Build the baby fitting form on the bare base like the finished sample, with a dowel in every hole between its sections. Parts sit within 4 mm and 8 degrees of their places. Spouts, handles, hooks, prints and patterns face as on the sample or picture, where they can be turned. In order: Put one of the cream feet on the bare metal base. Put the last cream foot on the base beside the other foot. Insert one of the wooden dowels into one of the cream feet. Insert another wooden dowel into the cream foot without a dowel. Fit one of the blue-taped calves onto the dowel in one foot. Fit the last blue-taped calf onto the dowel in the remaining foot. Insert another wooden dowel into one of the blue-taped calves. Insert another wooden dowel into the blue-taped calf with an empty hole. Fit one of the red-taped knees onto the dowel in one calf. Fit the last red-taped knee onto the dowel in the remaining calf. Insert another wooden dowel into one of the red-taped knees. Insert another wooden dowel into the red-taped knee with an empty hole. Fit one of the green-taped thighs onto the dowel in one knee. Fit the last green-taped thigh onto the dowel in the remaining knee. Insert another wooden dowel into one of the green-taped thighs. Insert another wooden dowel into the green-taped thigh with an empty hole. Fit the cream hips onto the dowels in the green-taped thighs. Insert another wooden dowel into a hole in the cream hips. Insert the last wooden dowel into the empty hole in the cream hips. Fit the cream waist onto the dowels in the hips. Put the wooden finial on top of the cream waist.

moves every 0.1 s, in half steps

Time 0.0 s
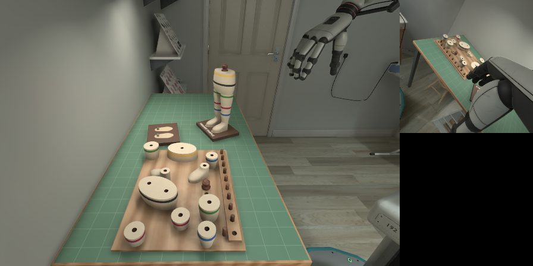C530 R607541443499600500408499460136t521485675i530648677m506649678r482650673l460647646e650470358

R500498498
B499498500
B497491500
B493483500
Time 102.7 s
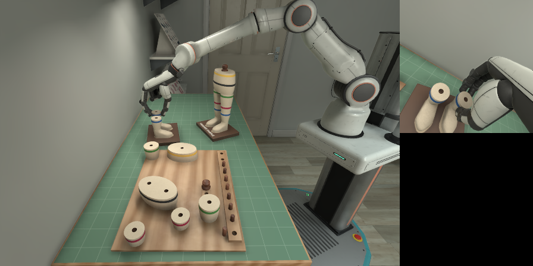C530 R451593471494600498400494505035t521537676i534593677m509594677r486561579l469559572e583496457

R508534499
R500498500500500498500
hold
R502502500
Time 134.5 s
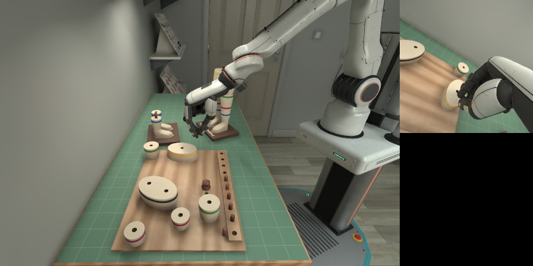C530 R497588422495600500401495513000t522559676i534578678m508572676r486561580l469559572e622471440

R433470574502496502500m500498499
R435472574502496502500
R435474576502496502500
R435476574500496502500
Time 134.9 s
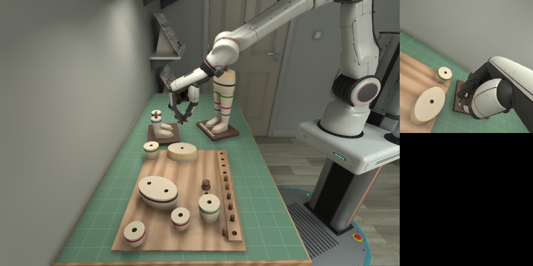C530 R482582438495600500401495509000t522559676i534578678m508572676r486561580l469560572e613474444

R433478576500496502500
R433482576502496502500
R433484576
R435488574502498502500
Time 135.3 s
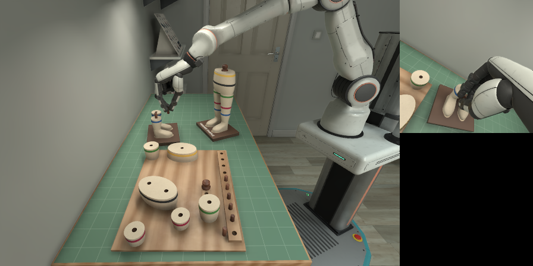C530 R467579455495600500400495507000t522559676i534578678m508572676r486561580l469560572e602480449

R435490574
R440496569500498502500
R444504563
R460510547
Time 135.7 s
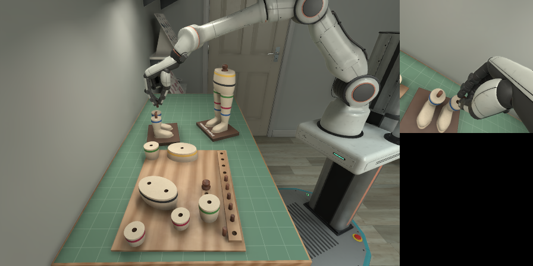C530 R453579470495600500400495505000t522559676i534578678m508572676r486561580l469560572e590490456

R478510526502500504500
R491506509
hold
hold
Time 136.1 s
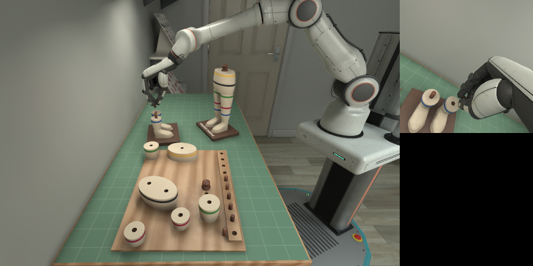C530 R451581473494600500400494505000t522559676i534578678m508572676r486561580l469560572e587493457

hold
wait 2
R504496498
R504496496
hold
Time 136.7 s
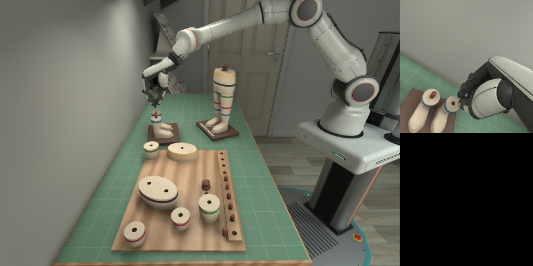C530 R451581472493600500400493505000t522559676i534578678m508572676r486561580l469560572e587492457

hold
hold
R502500498
R504502496
R507506495
